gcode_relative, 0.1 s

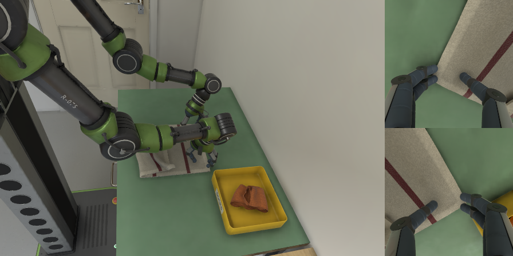R 544 -87 882, 14 2 -99, 89 -43 12, 42, tips 0 -30 145, 12 29 146, -12 29 146. L 551 122 869, 3 0 -100, -93 -36 -3, 41, tips 0 29 145, 12 -29 146, -12 -29 147. Base. Camera 290 -653 1664, 23 68 -70, 97 -21 12

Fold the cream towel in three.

T1 G91 G1 X-0.2 Y0.4 Z-2.4 A-0.3 B1.3 C0.6 S42.0
T2 G91 G1 X0.0 Y0.0 Z0.0 A0.0 B0.0 C0.0 S43.8
